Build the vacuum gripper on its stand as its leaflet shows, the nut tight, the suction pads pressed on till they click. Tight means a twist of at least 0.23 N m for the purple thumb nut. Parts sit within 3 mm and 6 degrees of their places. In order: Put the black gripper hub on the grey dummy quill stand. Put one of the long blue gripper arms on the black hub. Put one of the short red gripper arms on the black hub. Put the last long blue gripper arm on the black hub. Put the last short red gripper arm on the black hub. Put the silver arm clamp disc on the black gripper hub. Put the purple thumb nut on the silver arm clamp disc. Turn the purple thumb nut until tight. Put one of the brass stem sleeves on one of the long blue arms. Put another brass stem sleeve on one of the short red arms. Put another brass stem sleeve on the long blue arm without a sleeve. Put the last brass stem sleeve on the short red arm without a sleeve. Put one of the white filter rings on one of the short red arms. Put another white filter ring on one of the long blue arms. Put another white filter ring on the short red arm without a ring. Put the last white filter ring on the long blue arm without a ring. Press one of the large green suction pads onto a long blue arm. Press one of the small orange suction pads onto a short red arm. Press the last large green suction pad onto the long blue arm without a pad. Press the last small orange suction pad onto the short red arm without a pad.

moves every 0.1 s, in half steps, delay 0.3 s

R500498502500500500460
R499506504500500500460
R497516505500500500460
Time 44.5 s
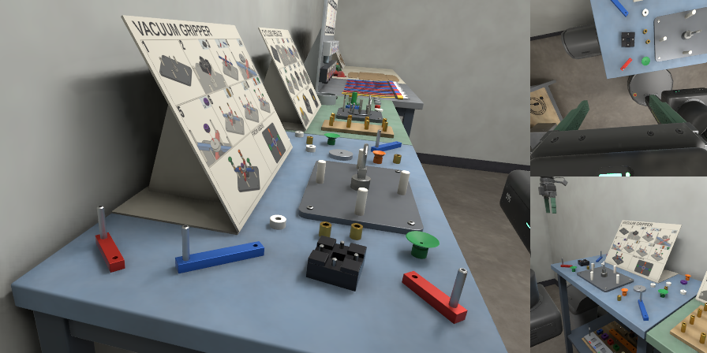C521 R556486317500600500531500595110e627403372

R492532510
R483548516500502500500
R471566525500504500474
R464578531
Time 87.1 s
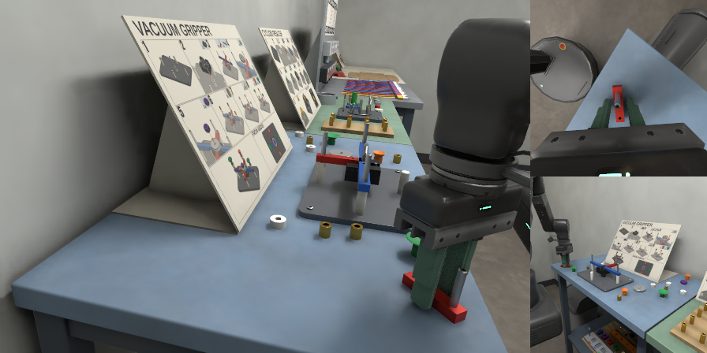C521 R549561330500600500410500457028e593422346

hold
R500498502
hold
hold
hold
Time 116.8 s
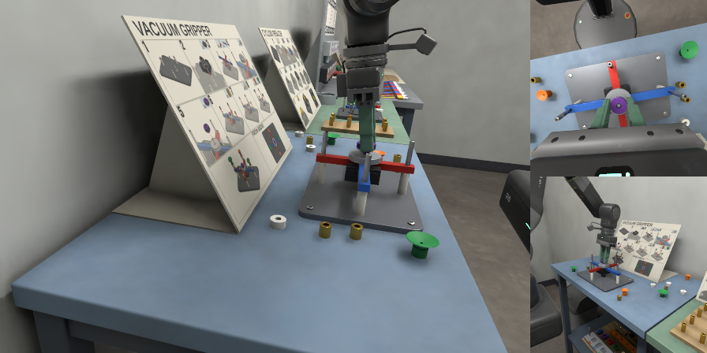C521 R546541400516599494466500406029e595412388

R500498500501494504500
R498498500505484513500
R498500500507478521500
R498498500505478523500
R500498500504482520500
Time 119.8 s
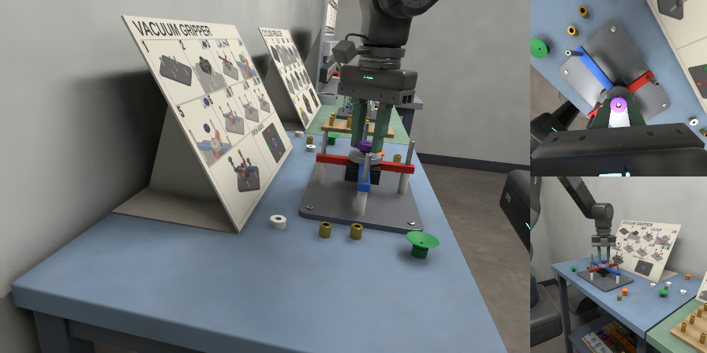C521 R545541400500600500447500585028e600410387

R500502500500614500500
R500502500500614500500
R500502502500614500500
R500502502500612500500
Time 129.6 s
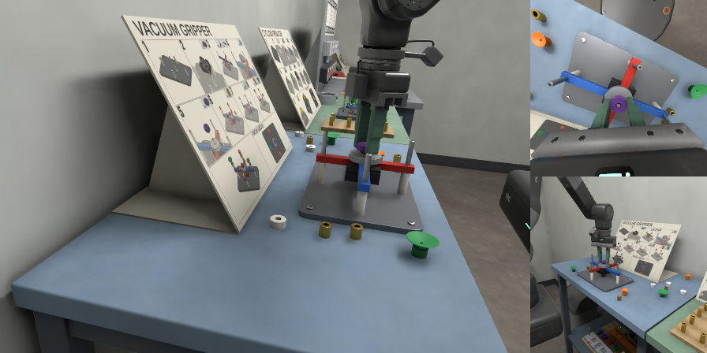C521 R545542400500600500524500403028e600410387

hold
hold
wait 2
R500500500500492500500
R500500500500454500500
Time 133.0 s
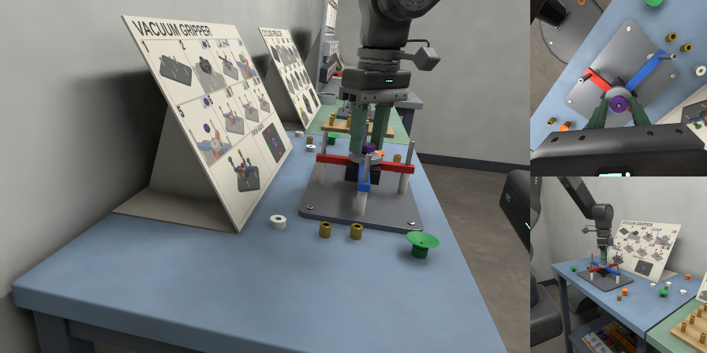C521 R545542400500600500430500429039e600410387

hold
hold
R502498500
R502498500500500502480
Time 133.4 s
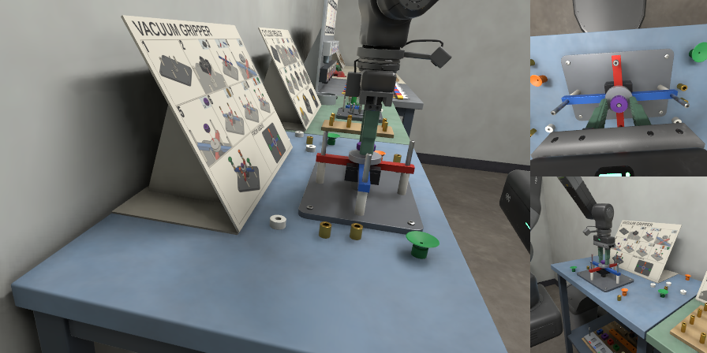C521 R545542401501600500483500401039e600410387

hold
hold
hold
hold
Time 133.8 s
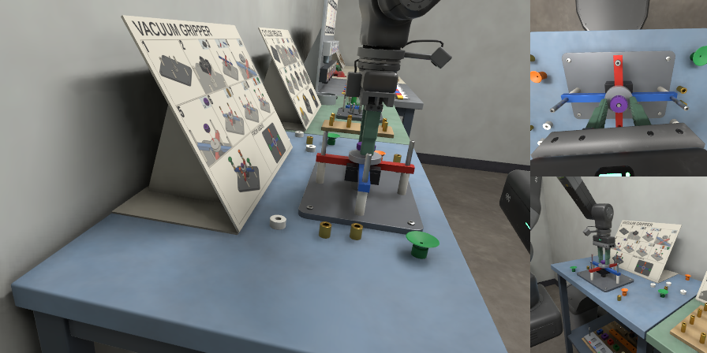C521 R545542401500600500483500401039e600410387

hold
R502500502500508500500
R502500500500546500500
R502500500498588500500
R502500500498610500500
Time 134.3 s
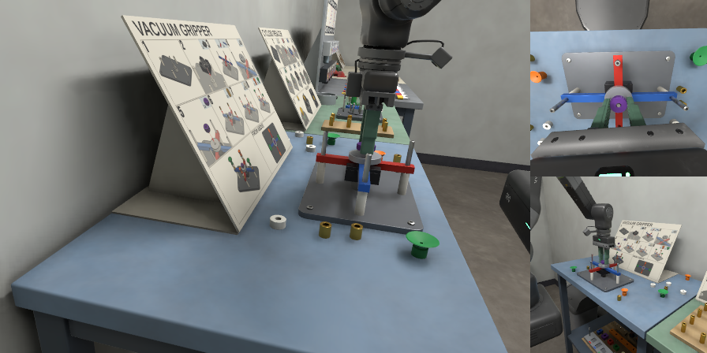C521 R545542400500600500483500401029e600410387

R502500500500614500500
R502500500500614500500
R502500500500612500500
R502500500500612500500
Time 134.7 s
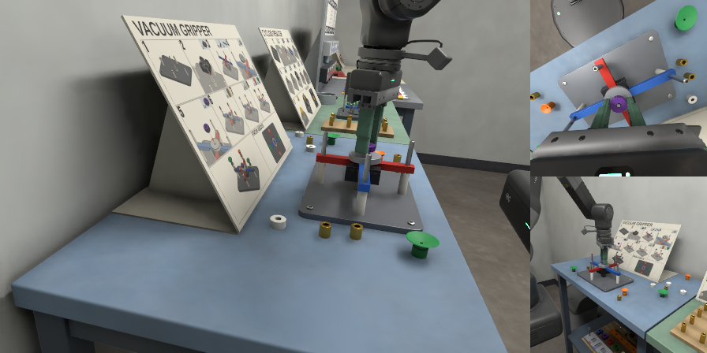C521 R545542400500600500435500424029e600410387

R502500500500614500500
R502500500498614500500
R502500500498614500500
R502500500500614500500
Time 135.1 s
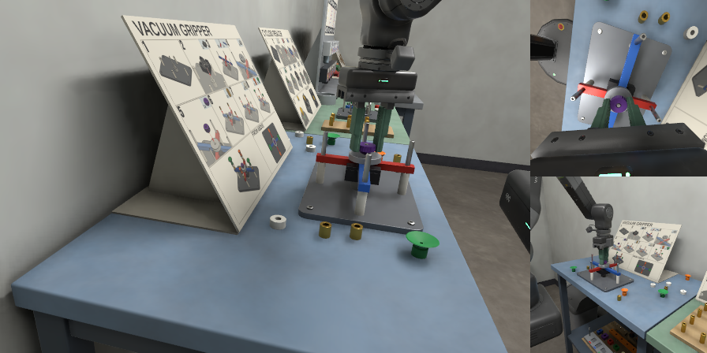C521 R545542401500600500400500507029e600410387

R502500500500614500500
R502500500500614500500
R502500500500614500500
R502500500500614500500
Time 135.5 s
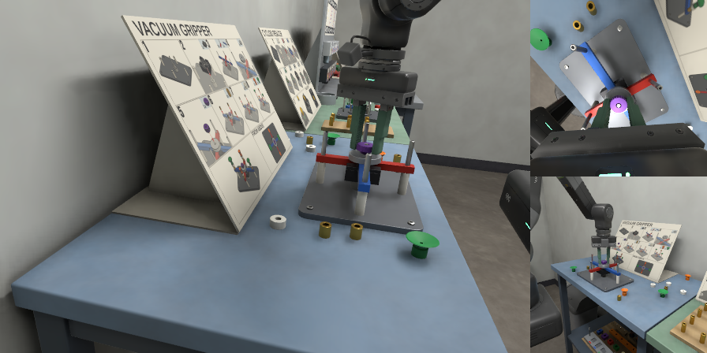C521 R545542400500600500439500579029e600410387

R502500500500614500500
R502500500498614500500
R502500500498612500500
R502500500500612500500
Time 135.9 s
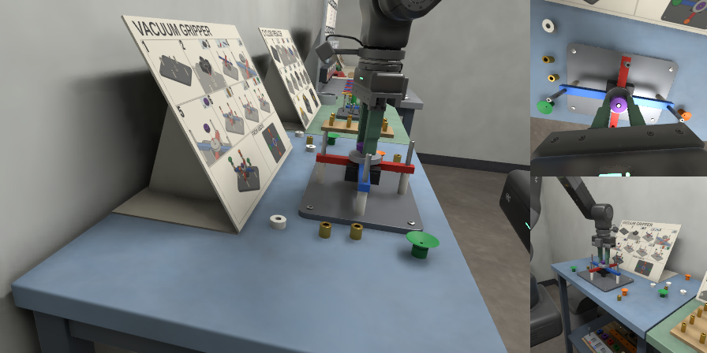C521 R545542400500600500518500598029e600410387

R502500500500614500500
R502500500500614500500
R502500500500614500500
R502500500500614500500
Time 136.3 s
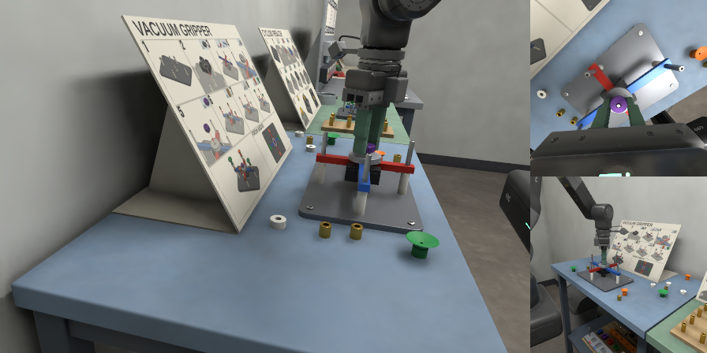C521 R545542400500600500585500553029e600410387

R502500500500614500500
R502500500500614500500
R502500500500614500500
R502500500500614500500
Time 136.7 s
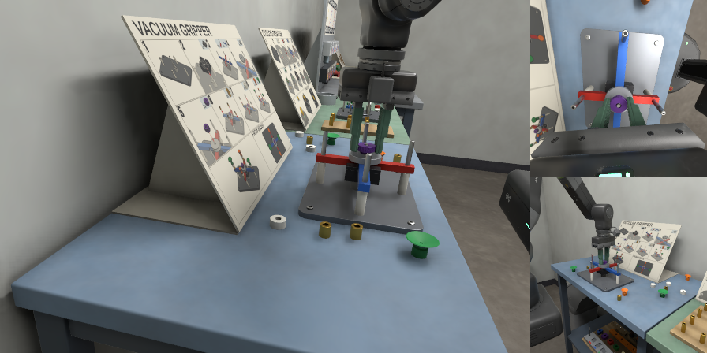C521 R545542400500600500598500482029e600410387

R502500500500606500500
R502500500500566500500
R502500500500524500500
hold
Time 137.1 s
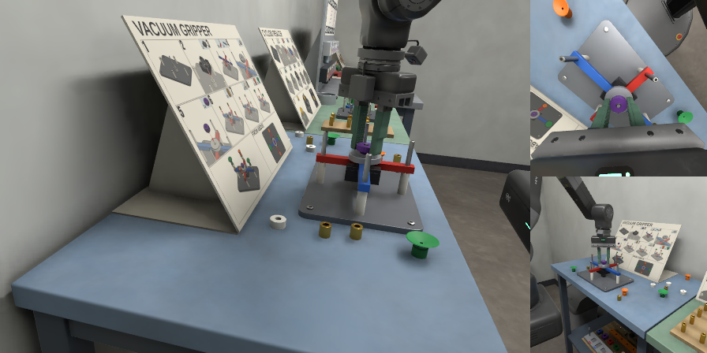C521 R545542400500600500552500415029e600410387

hold
R502500500500500500514
R502500500500500500510
hold
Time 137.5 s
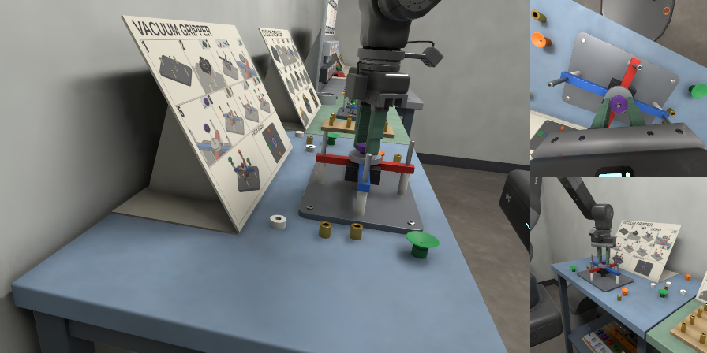C521 R545542400500600500525500403029e600410387

hold
R500498502500492500500
R500498502500454500500
R502498500500412500500
R502500500498392500500
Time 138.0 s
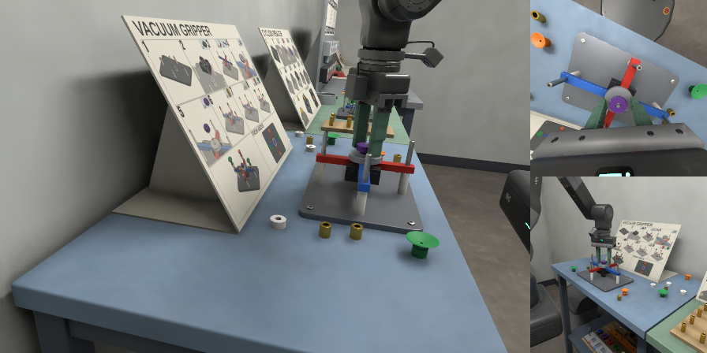C521 R545542400500600500526500403039e600410387

R502500500498388500500
R500500502500386502500
R502498500500386502500
R502498500500386500500
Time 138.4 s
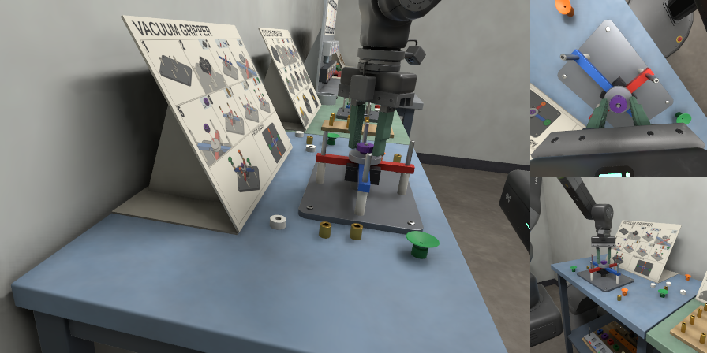C521 R545542400500600500578500437039e599410387

R502498500500386500500
R500500502500386500500
R502500502500386500500
R502500500500388500500
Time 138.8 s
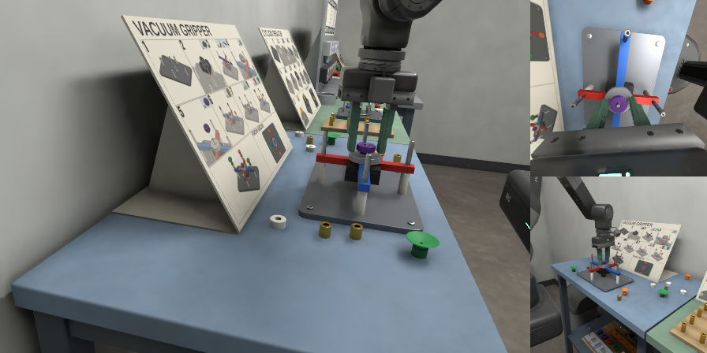C521 R545542400500600500599500516039e600410387

R502498500500388500500
R500498500500386500500
R500498502500386500500
R502500502500386500500
